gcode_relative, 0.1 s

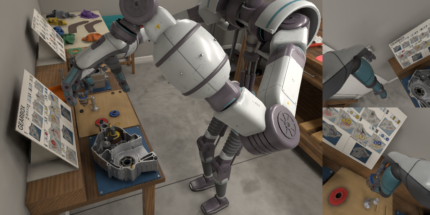R 778 -262 147, 6 0 -100, 100 0 6, 2, tips 25 43 133, 27 73 136, 9 56 78. L 730 302 521, 0 0 -100, -100 0 0, 119, tips 22 14 152, 30 -130 154, 6 -130 154. Base. Camera 773 870 895, -29 -74 -61, -94 35 3

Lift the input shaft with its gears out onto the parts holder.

T1 G91 G1 X-0.3 Y-0.1 Z-14.9 A0.0 B0.0 C0.0 S0.0
